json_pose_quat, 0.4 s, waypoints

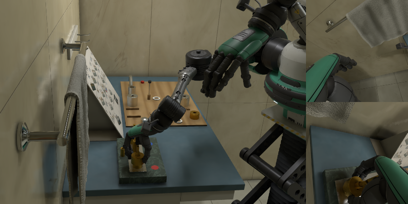R 647 -72 70, -1 0 -100, 49 -87 0, 35, tips 13 20 124, 23 70 125, 6 70 125, -10 41 57, -22 41 51. L 560 206 403, 0 0 -100, -100 0 0, 96, tips 15 12 123, 21 -106 124, 4 -106 125, -13 -107 122, -28 -104 102. Base. Camera 1053 780 669, -43 -81 -39, -89 45 5
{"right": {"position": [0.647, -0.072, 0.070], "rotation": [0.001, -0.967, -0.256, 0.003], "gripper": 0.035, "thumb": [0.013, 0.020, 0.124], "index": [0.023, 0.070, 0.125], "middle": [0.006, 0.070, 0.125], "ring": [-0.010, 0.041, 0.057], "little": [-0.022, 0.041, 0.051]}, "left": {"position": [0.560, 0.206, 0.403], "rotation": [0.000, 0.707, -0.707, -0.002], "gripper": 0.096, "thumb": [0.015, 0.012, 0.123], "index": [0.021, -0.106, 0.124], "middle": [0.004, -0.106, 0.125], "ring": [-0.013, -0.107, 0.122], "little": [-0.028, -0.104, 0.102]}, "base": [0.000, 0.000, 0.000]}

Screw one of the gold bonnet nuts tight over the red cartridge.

{"right": {"position": [0.648, -0.072, 0.073], "rotation": [-0.003, -0.987, -0.162, 0.001], "gripper": 0.020, "thumb": [0.019, 0.036, 0.121], "index": [0.023, 0.065, 0.124], "middle": [0.006, 0.062, 0.123], "little": [-0.021, 0.041, 0.052]}, "left": {"position": [0.560, 0.206, 0.402], "rotation": [0.001, 0.707, -0.707, -0.002]}}
